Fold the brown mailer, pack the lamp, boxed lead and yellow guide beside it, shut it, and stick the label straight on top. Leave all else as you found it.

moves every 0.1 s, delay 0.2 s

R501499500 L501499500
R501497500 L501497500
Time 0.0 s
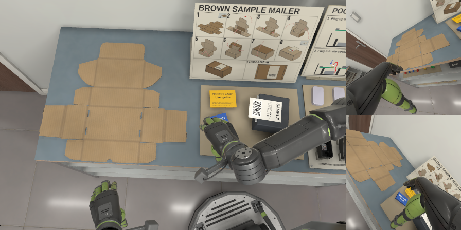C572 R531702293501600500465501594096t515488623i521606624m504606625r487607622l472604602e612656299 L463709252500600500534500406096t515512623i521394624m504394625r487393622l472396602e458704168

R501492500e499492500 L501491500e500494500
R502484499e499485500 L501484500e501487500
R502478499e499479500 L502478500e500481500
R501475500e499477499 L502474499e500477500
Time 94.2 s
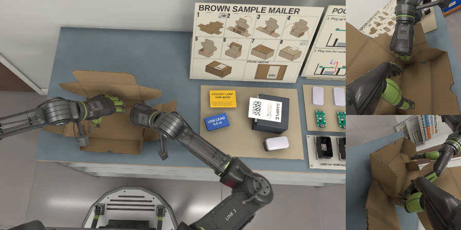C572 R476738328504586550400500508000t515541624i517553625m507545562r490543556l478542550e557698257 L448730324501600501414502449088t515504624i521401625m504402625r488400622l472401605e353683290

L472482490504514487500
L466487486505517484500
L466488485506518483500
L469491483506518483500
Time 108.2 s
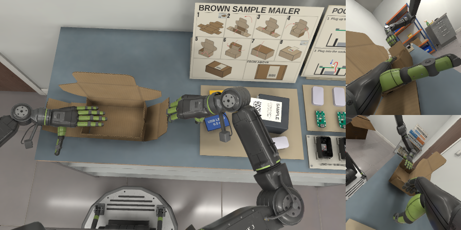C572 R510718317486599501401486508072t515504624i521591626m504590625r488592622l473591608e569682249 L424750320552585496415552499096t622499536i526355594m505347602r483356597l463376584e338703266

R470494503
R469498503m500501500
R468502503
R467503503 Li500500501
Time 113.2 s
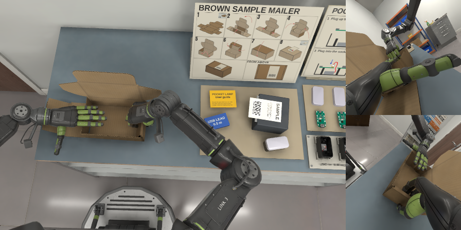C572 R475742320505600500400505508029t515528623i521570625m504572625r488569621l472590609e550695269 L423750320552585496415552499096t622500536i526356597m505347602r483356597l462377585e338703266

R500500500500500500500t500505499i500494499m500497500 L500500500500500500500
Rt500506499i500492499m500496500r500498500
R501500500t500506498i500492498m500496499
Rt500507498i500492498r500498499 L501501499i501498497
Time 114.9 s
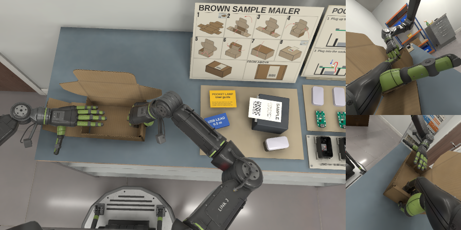C572 R475742320504600500400504508019t515536622i520570626m504570625r487569621l472587610e551695268 L423750320552585495414552499096t622500536i526356597m505347602r483356597l463376585e338703266

Rt503516493i499481494r500496499l500499500
Rt503516493r500496499l500499500
Ll499501501
Rr500497500l500499500
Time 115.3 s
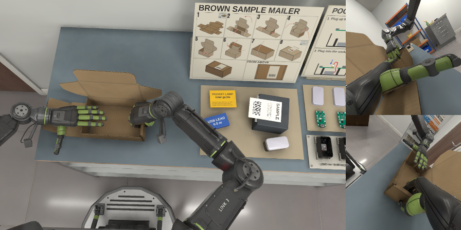C572 R476743320504600500400504508012t516539621i521566625m504567624r488567621l472585609e551695268 L424750320552586495414552499096t622500536i526356597m505347602r483356597l463376585e338703266

Rt503516494i499482495m500492498
R504500499r500497500
Rm500493498r500497500
Rt503515493i500483494m500492497l500499500
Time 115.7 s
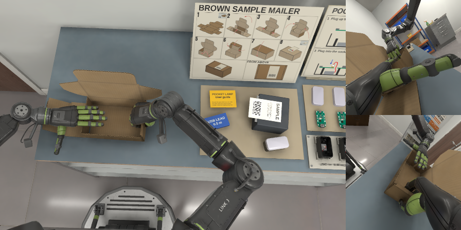C572 R477743320505600500400505509005t516543621i520561624m504563624r488564621l472584609e551695268 L424750321552586495414552499096t622500536i526356597m505347602r483356597l464376584e339703266

R503499499
R504499499r500497499
hold
hold
Rt503515493
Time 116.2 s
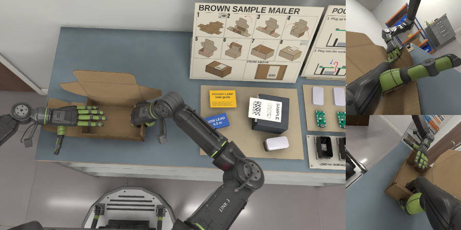C572 R477743320505600500400505508004t515543621i521562625m504563624r487563621l472583609e551695268 L423750321552586495414552499096t622500536i526356597m505347602r483356597l464376584e339703266

Ll499501501
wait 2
Rt503518492i499481493m500491497r501497499l500499500
Rt504520490i499479492r501496499
R503502500t504521489i499478491m501490496
R503504500l500499500
R503506500
R503508500
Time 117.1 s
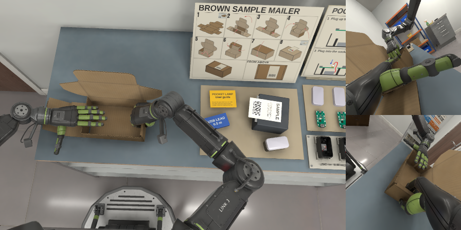C572 R477743320505600500400505508004t515543621i519561625m504562624r488562621l472582610e551695268 L423750320552586495414552499096t622500536i526356597m505347602r483356597l465375584e339703266

R503510500m500491497l500499500
R503511500
R503511500t504524487i502481493m500492497
hold
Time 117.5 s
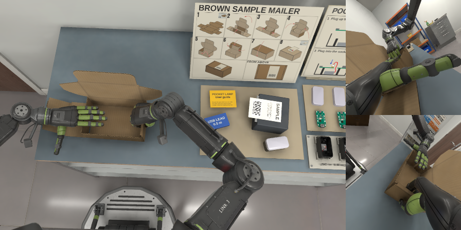C572 R477743320504600500400504508004t515542621i518560624m504561624r488562621l472581609e551695267 L423750320551586495414551498096t622500536i526356597m505347602r483356597l465375584e339703266

R503511500
hold
L500509499
L503509499
L506508499
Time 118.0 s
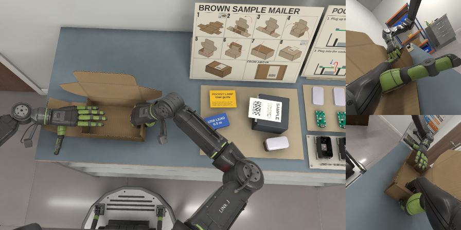C572 R477743320504600501400504508003t516542621i522560625m504561624r488562621l472580609e551695267 L424750320551586495414551498096t622500535i526356597m505347602r483356597l465375584e339703266

L507508499
L507506499497500501500
L504500499
L501491500
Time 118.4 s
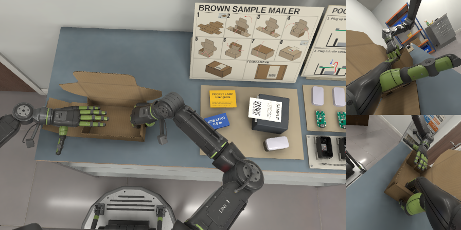C572 R477743320504600501400504508003t516542621i522560625m504561624r488562621l472580609e551695267 L425750320551586495414551498096t622500535i526356597m505347602r483356597l464375584e339703267

R503511499 L496477500
L490464500e484480500
L487459499e482477498
L485461499e484479497
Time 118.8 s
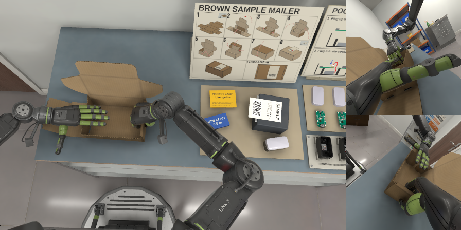C572 R477743320504600500400504508003t516542621i522560625m504561624r488561621l472580609e551695267 L425745320551586493414551497096t622500535i526357598m505347602r483356597l463377586e338701267

L475468503500501502500
L464477506501502504500
L460481508502502505500
L460482508502502505500
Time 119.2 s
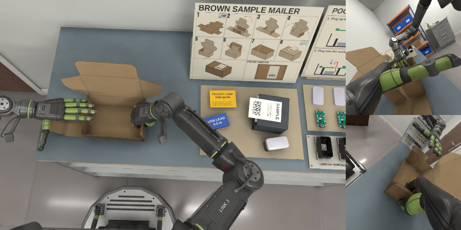C572 R477743320504600500400504508003t516542621i522560625m504561624r488562621l472580609e551695267 L417729320549587493413549498096t622500535i526357598m505347602r483356597l463377586e330691266

L459482508501502505500
L459481508501502505500e492483497
L460481508502502505500e493483499
L460482508502502505500e495485501
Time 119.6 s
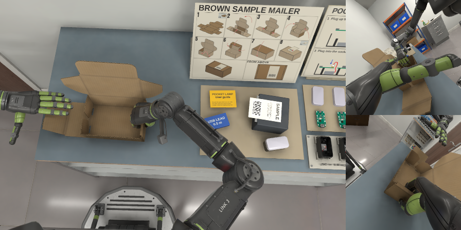C572 R477743320504600500400504508003t516542621i522560625m504561624r488561621l472580609e551695267 L398721323543590494410543502096t622500535i526357598m505347602r483356597l463377586e325685263

L460482507501502505500
L463482507501502505500
L478489504
L494496502
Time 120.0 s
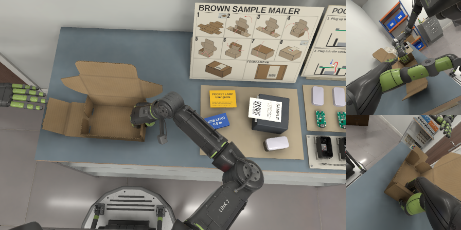C572 R477743320504600500400504508003t516542621i522560625m504561624r488561621l472580609e551695267 L379713327536593496407536505096t622500535i526357598m505347602r483356597l463377586e323678263

hold
L502500500
hold
hold
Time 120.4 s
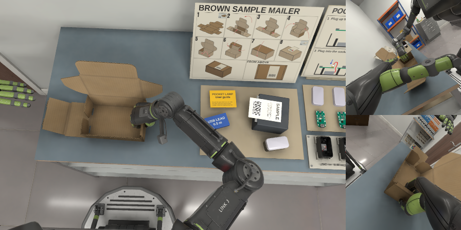C572 R477743320504600500400504508003t516542621i522560625m504561624r488561621l472580609e551695267 L373711328534594496406534507096t622500535i526357598m505347602r483356597l463377586e323676263

L502500500
L502500501
hold
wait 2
L502499500t499503504i500499499m500500501
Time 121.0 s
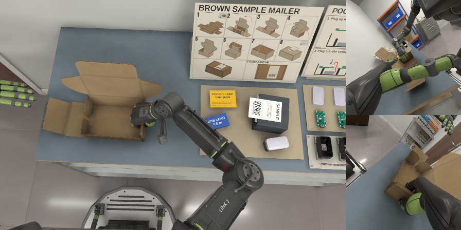C572 R477743320504600500400504508003t516542621i522560625m504561624r488561621l472580609e551695267 L373711328534594496406534506096t622500535i526357598m505347602r483356597l463377586e323676263

Lt489511530i499507508m500506507r500502502
Lt468518557i497517516m499520516r501510510l501502503
Lt440515568i496527521m499535520r503522518l503506506
Lt415503555i496527517m500535515r504525518l506513513
Lt428497529i497520510m500523507r503519511l507515513
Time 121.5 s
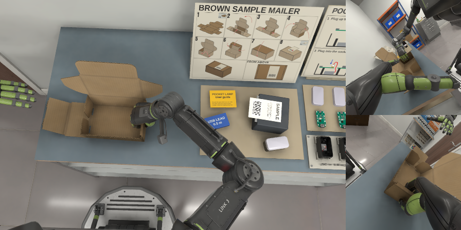C572 R477743320504600500400504508003t516542621i522560625m504561624r488561621l472580609e551695267 L373711328534594496406534506096t601514581i524369610m504361614r483362604l464379588e323676263

Lm500513502r502517507
Lt485496502
Lt494498500
L499510500501501500500t496488502i500515502m500513501r500514501l501509505
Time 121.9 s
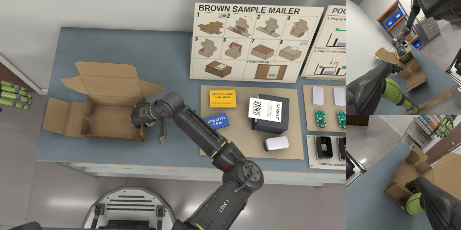C572 R477743320504600500400504508003t516542621i522560625m504561624r488561621l472580609e551695267 L373711328534594496406534506096t519514623i521394624m504392625r487389620l471395602e323676263

L496530501501501498500t498485501m500513500
L494543501500500497500t499491501i500507501m500512500r500511500l501508504
L493546501500500497500t500495500i500503500m500505500
L495544501t500497500m500501500r500504500l500504501e508515504
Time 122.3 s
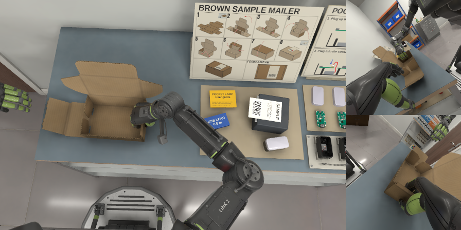C572 R477743320504600500400504508003t516542621i522560625m504561624r488561621l472580609e551695267 L372720329536593496407536508079t515500624i521407626m504405625r488404622l472403606e323679263

L500541500500501499500t500486501i500508500m500502500e509513506
L503537500t500496500i500501500
L506534500t500502500m500501500
L506524500
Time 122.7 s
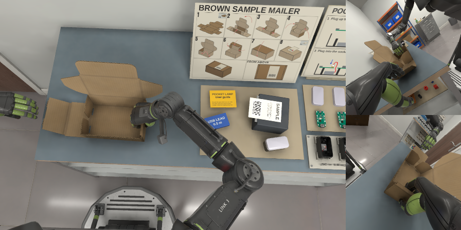C572 R477743320504600500400504508003t516542621i522560625m504561624r488561621l472580609e551695267 L370739329539592495408539508067t515492625i521412626m504409625r488409622l472408608e327686265

L503511500
L501501500
hold
L505496500500500499500
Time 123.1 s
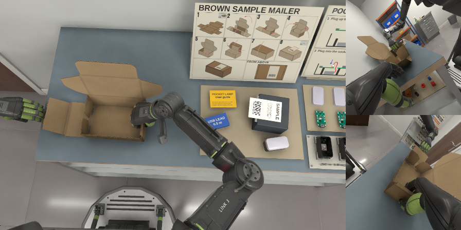C572 R477743320504600500400504508003t516542621i522560625m504561624r488561621l472580609e551695267 L372748329539592496408539508072t515496625i521410626m504409625r488409622l472408607e331691267

L511491499500500498500
L515488499500500498500
L516488499500500498500
L518486499500500496500
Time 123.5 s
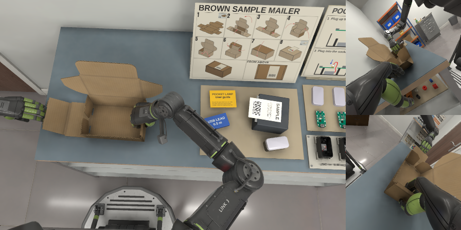C572 R477743320504600500400504508003t516542621i522560625m504561624r488561621l472580609e551695267 L375745328540591496409541508072t515497625i521410626m504409625r488409622l472408607e330691266

L520483499500500495500
L523481498500500496500
L526481498
L529483498e498495501
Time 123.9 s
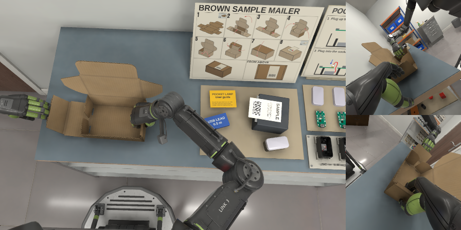C572 R477743320504600500400504508003t516542621i522560625m504561624r488561621l472580609e551695267 L383739328545589496411546508072t515497625i521410626m504410625r488409622l472408607e329691265

L530485498e500496503
L529487498m500499500e501498502
L527489499e502499504
L526490499
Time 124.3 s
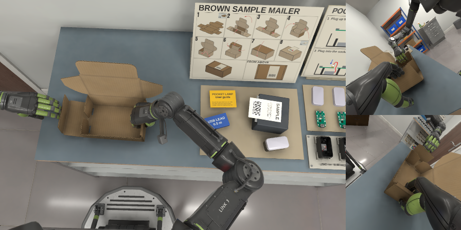C572 R477743320504600500400504508003t516542621i522560625m504561624r488561621l472580609e551695267 L395732326546589496412546508072t515497625i521411626m504410625r488409622l472408607e329689265

L524491498
L518493499
L509497500
hold
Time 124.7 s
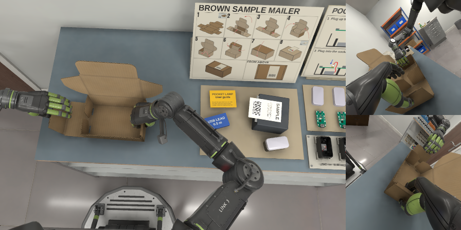C572 R477743320504600500400504508003t516542621i522560625m504561624r488561621l472580609e551695267 L406728326546589496412546508073t515497625i521410626m504409625r488409622l472408607e330689267

hold
L496507500500499498500t499505500i500495500m500495500r500495500l500495499
L493515500
L496518500500500499500t500505499
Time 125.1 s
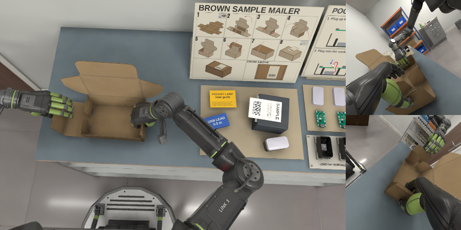C572 R477743320504600500400504508003t516542621i522560625m504561624r488561621l472580609e551695267 L406728326547588496412547508074t515498625i521409626m504409625r488409622l472407607e330689268

L502518500
L505518500t501500500
L507518500500500501500t500499500
L508516500
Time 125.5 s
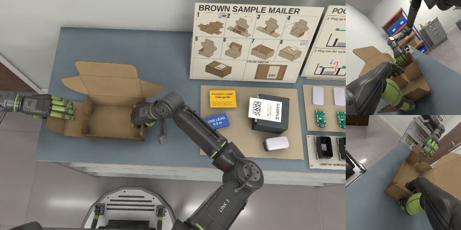C572 R477743320504600500400504508003t516542621i522560625m504561624r488561621l472580609e551695267 L405736326548587496413548508084t515504624i521405626m504404625r488404622l472403606e331693267

L509513499500500501500
L508509499
L508506500t500499501
L506503500e502499503
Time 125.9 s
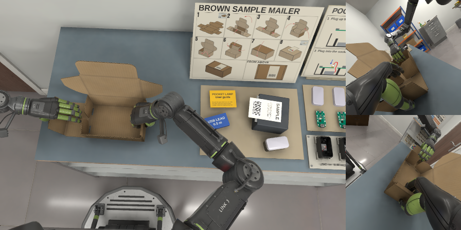C572 R477743320504600500400504508003t516542621i522560625m504561624r488561621l472580609e551695267 L408742325547588496412547508083t515503624i521405626m504404625r488404622l472403606e334696267

hold
hold
hold
L502501500499500497500t500498500
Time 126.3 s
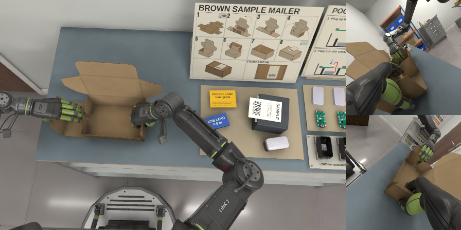C572 R477743320504600500400504508003t516542621i522560625m504561624r488561621l472580609e551695267 L410743325547588496412547508084t515503625i521405626m504404625r488404622l472403606e335696268

L502500500499500495500
L502500500500500494500
L501498500500500493500t499498500
L500495499499500490500t499498500
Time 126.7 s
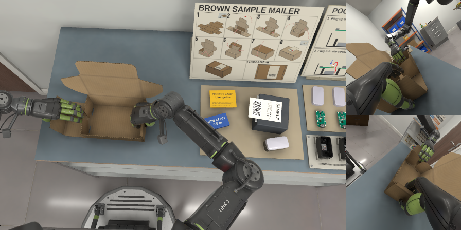C572 R477743320504600500400504508003t516542621i522560625m504561624r488561621l472580609e551695267 L410743325550586495414551507083t515502625i521405626m504404625r488404622l472403606e335697268

L500490500499500487500
L500485500499500486500
L501483500499500486500t500496500
L502482500499500487500e507512496
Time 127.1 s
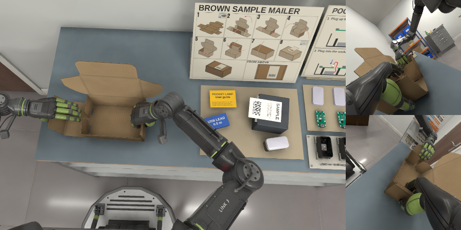C572 R477743320504600500400504508003t516542621i522560625m504561624r488561621l472580609e551695267 L410739325563577495423563507085t515504624i521405626m504404625r488404622l472403606e336700266

L504482500499500488500t500494501e509515496
L507482500499500489500e509514496
L509483499499500490500e510514497
L512483499499501491500t500495501e511513497
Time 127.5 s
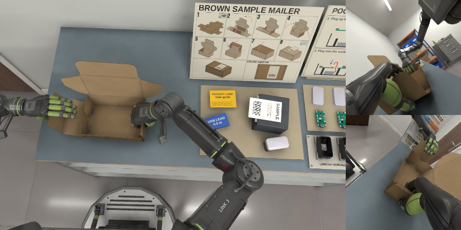C572 R477743320504600500400504508003t516542621i522560625m504561624r488561621l472580609e551695267 L410731325576564494436577506085t515504624i521405626m504404625r488404622l472403606e338704264

L514485499499500492500t501495501
L516487499499500494500
L516490499
L511494500
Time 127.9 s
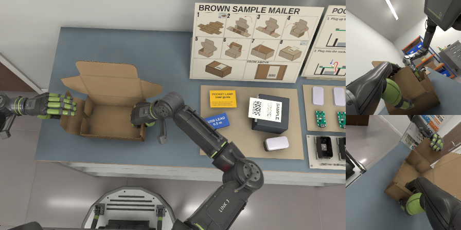C572 R477743320504600500400504508004t516542621i522560625m504561624r488561621l472580609e551695267 L415724325583555493446584504081t514501625i521405626m504404625r488404622l472403606e342709263

L504497500500500499500t501499500
hold
Lt501500500
L502499500t501500500
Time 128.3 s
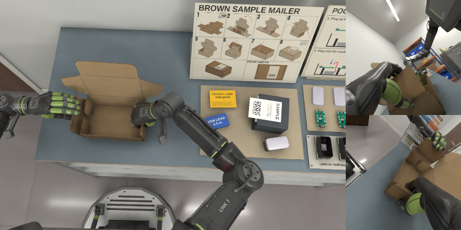C572 R477743320504600500400504508003t516542621i522560625m504561624r488561621l472580609e551695267 L418722324584553492447585504081t515500625i521405626m504404625r488404622l472403606e343710263

L508496500500500499500
L513494499500500498500t501500500
L515495499e510509499
L515497499t500500501e511509500
L513500499
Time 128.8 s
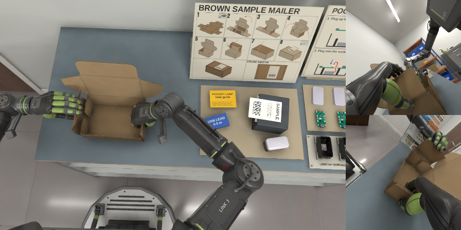C572 R477743320504600500400504508003t516542621i522560625m504561624r488561621l472580609e551695267 L421721324585552492449586504082t516502624i521405626m504404625r488404622l472403606e344711263

L510503499t500499500
L507507499
L505508500
L503508500
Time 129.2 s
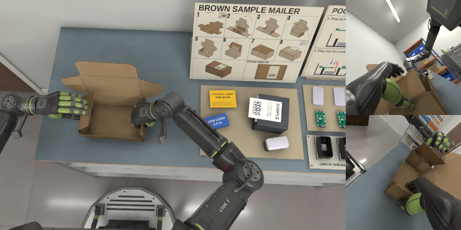C572 R477743320504600500400504508003t516542621i522560625m504561624r488561621l472580609e551695267 L426721324585551492449586504083t515502625i521405626m504404625r488404622l472403606e348714263

L502507500t499500500
L502504500t499501500
hold
L501501500
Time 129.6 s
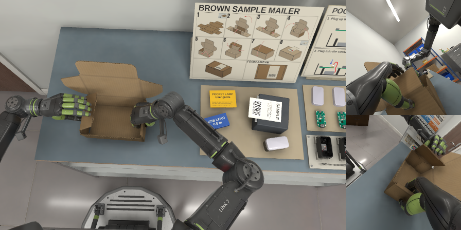C572 R477743320504600500400504508003t516542621i522560625m504561624r488561621l472580609e551695267 L427724324585551492449586504082t515502624i521405626m504404625r488404622l472403606e349715263

hold
Li500505500m500506500r500505500l500502501
L501500501500500502500t500497501i501500500m500501500l500505502
L502501501500500505500t501492501i500502500m500501500
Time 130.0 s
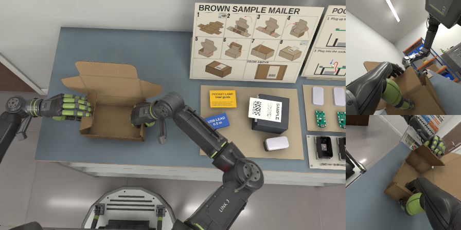C572 R477743320504600500400504508003t516542621i522560625m504561624r488561621l472580609e551695267 L427725324585551492449586504083t515503624i521405626m504404625r488404622l472403606e349715263

L503502500501500509500
L505502500501500513500t500493500i500502500m500501500r500502500l501501501
L506503500501500516500i500502500m500502500
L506503500501500518500t500495500i500502500r500502500l500502501
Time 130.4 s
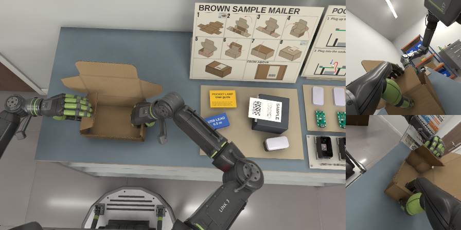C572 R477743320504600500400504508003t516542621i522560625m504561624r488561621l472580609e551695267 L427726324581558493442581505077t515498625i521407626m504406625r488409622l472408608e348713264

L506503500501500518500t500495500i500502500m500503500r500502500l500502501
L506502500502500518500t500495500i500503500m500503500r500503500e492482512
L506502499502500518500i500503500m500503500r500503500l500502500e493481514
L506502499501500518500t500495500i500503500m500504500r500503500l500502500
